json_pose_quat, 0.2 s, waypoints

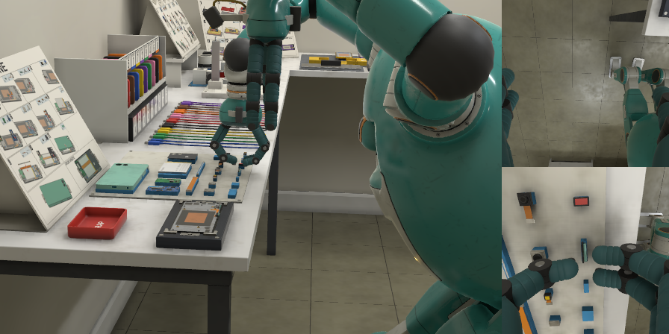R 414 -247 787, 0 0 -100, -100 -2 0, 12, tips 0 -15 130, 12 14 130, -12 14 131. L 321 382 1038, 0 0 -100, 0 -100 0, 126, tips 0 75 145, 12 -74 147, -12 -74 147. Base. Camera 250 1468 1251, 8 -96 -26, -100 -9 2
{"right": {"position": [0.414, -0.247, 0.787], "rotation": [0.002, 0.712, -0.702, -0.001], "gripper": 0.012, "thumb": [0.000, -0.015, 0.130], "index": [0.012, 0.014, 0.130], "middle": [-0.012, 0.014, 0.131]}, "left": {"position": [0.321, 0.382, 1.038], "rotation": [0.001, 1.000, 0.000, 0.000], "gripper": 0.126, "thumb": [0.000, 0.075, 0.145], "index": [0.012, -0.074, 0.147], "middle": [-0.012, -0.074, 0.147]}, "base": [0.000, 0.000, 0.000]}

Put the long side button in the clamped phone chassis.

{"right": {"position": [0.415, -0.250, 0.783], "rotation": [0.003, 0.712, -0.702, 0.000], "gripper": 0.011}}
